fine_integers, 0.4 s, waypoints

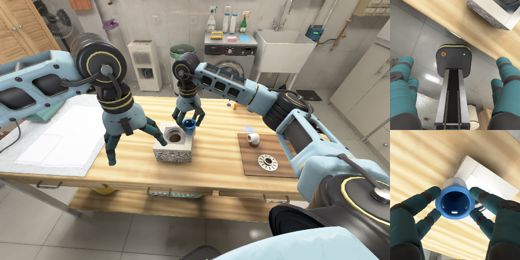R 519 -215 183, -1 0 -100, 0 100 0, 38, tips 20 -27 130, 19 28 130, -19 30 131, -19 -29 131. L 412 -14 276, 0 0 -100, 0 -100 0, 112, tips 19 66 131, 19 -66 131, -19 -66 131, -19 66 131. Base. Camera 126 -38 592, 61 -32 -72, -46 -89 0
51925,-21476,18252,-19,-31272,34,3819,1959,-2665,13018,1857,2774,13040,-1857,3008,13083,-1857,-2937,13066,41172,-1356,27618,-31385,2,20,11170,1858,6611,13104,1857,-6606,13105,-1857,-6607,13105,-1857,6614,13101,0,0,0

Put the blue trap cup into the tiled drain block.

56125,-16007,16953,-9,-31403,-3,2331,1873,-1392,12699,2057,673,12440,-1657,608,12383,-1657,-637,12366,41163,-1290,27618,-31398,2,19,11170,1858,6611,13104,1857,-6606,13105,-1857,-6607,13105,-1857,6614,13101,8,-1,1
